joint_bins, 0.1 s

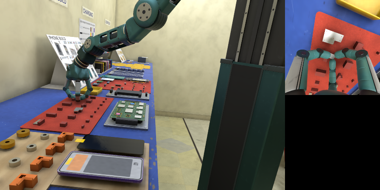R joints 51 31 39 19 -33 152, 415 -386 4, 0 0 -100, -82 58 0, 14, tips 0 -15 137, 13 8 137, -14 8 137. Torso joints 813. Base. Camera 474 457 262, -38 -89 -25, -93 37 9

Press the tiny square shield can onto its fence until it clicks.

128 128 128 128 128 128 0 128 128 128 128 128 128 128 128 128 128 128 128 128
